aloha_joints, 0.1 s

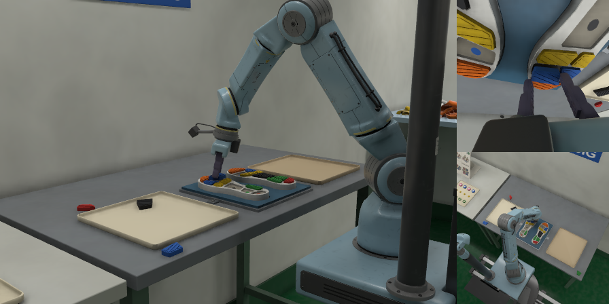R joints -39 27 -40 116 28 44 109, 521 85 56, 17 12 -98, -55 84 0, 40. Torso joints 389. Base. Camera -365 1087 382, 63 -75 -20, -76 -65 0
[-0.683, 0.474, -0.695, 2.030, 0.487, 0.769, 1.899, 0.56, 0.389, 0.000, 0.000, 0.000]

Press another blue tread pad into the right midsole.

[-0.675, 0.482, -0.686, 2.035, 0.503, 0.756, 1.890, 0.42, 0.389, 0.000, 0.000, 0.000]
